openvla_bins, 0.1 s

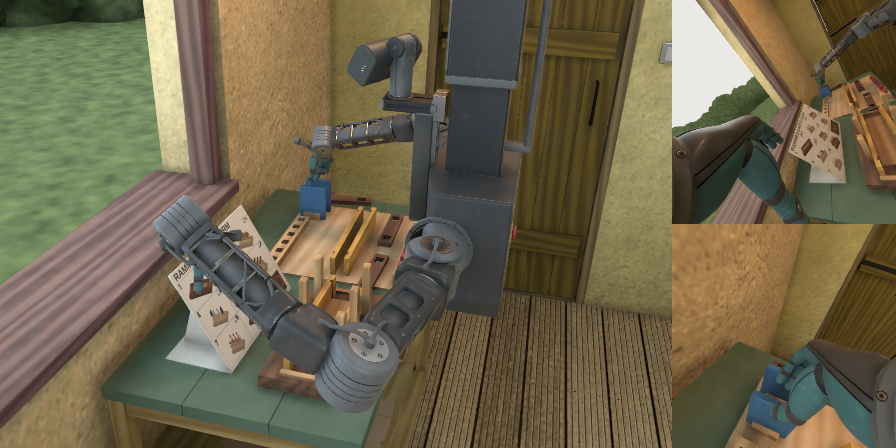R -78 -153 2335, -29 81 52, 28 -45 85, 28, tips 15 25 125, 24 68 125, 6 68 125, -10 40 66. L -263 75 1305, -7 74 67, 22 67 -71, 96, tips 15 12 123, 21 -106 124, 4 -106 125, -13 -107 122. Base. Camera 1104, 0 -89 -46

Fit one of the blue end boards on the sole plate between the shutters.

128 128 128 128 128 128 73 128 128 128 128 128 128 128 128 128 128 128 128 128 128 128 128 128 128 255 128 128 128 128 128 128 128 128 128 128 128 128 128 128 128
